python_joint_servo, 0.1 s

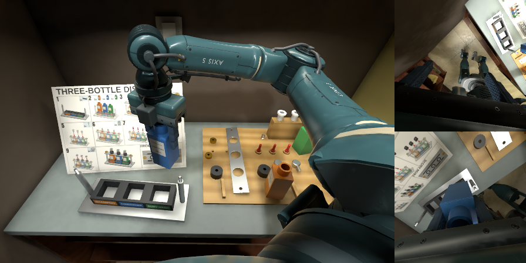R joints 88 44 -76 114 -86 102 -49, 406 -166 243, 0 0 -100, -88 -48 0, 50. L joints -10 140 49 90 -36 110 -142, 331 253 542, 0 0 -100, 0 -100 0, 110. Torso joints 463. Base. Head -35 41. Camera 98 -49 549, 61 -43 -66, -58 -82 0
right.servo_j([1.542, 0.776, -1.328, 1.986, -1.503, 1.786, -0.859])
right.gripper.move(0.050)
left.servo_j([-0.181, 2.451, 0.851, 1.576, -0.627, 1.927, -2.470])
left.gripper.move(0.110)
torso.move(0.463)
base.move(0.000, 0.000, 0.000)
head.move(-0.614, 0.721)

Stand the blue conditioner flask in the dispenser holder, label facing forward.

right.servo_j([1.571, 0.573, -1.370, 1.821, -1.536, 1.766, -1.037])
right.gripper.move(0.045)
left.servo_j([-0.181, 2.451, 0.851, 1.574, -0.625, 1.928, -2.471])
head.move(-0.611, 0.720)
